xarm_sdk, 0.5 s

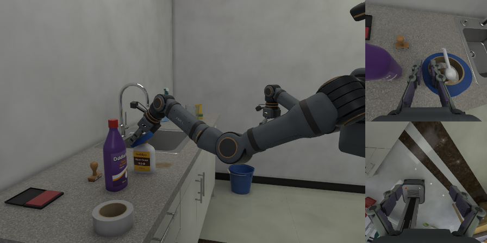R 641 -216 104, 0 0 -100, 0 -100 0, 106. L 739 498 162, 65 30 -70, 60 -77 22, 18. Camera -251 858 448, 84 -51 -20, -52 -86 0
right.set_servo_cartesian([641.3, -215.9, 103.9, 179.9, 0.2, -0.1])
right.set_gripper_position(850)
left.set_servo_cartesian([738.6, 498.4, 162.5, 162.2, -43.0, 50.2])
left.set_gripper_position(146)

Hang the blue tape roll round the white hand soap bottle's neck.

right.set_servo_cartesian([641.4, -215.9, 103.8, 179.9, 0.0, -0.1])
left.set_servo_cartesian([733.3, 491.5, 154.9, 166.7, -57.5, 47.6])
left.set_gripper_position(0)
